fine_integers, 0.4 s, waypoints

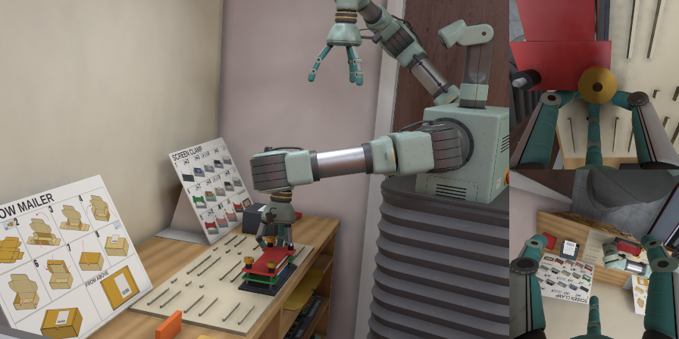R 382 1 512, 0 0 -100, 0 100 0, 142, tips 0 -82 147, 71 41 147, -71 41 147. L 458 175 27, -2 12 -99, 74 67 6, 19, tips 0 18 147, 16 -10 147, -14 -8 146. Base. Camera -282 1517 577, 51 -84 -20, -85 -53 6
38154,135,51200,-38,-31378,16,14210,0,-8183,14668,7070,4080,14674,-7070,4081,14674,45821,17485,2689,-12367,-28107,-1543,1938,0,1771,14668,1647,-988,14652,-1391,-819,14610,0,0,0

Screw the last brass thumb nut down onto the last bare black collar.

38147,139,51205,-38,-31369,18,14210,0,-8180,14669,7068,4079,14675,-7068,4079,14675,45881,17474,3246,-12368,-28108,-1544,452,0,971,14367,649,-289,14157,-591,-320,14217,-4,-5,1
